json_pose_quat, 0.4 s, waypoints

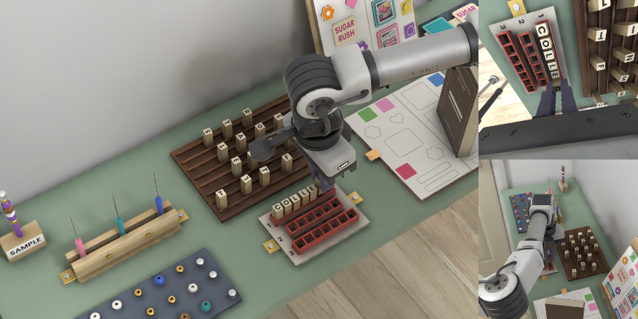R 700 20 803, -2 -14 -99, 99 -17 0, 11. Camera 247 573 1769, 46 -40 -79, -67 -74 -2
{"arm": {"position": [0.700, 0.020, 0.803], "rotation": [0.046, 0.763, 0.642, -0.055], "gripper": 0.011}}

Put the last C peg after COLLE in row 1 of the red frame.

{"arm": {"position": [0.700, 0.019, 0.790], "gripper": 0.007}}
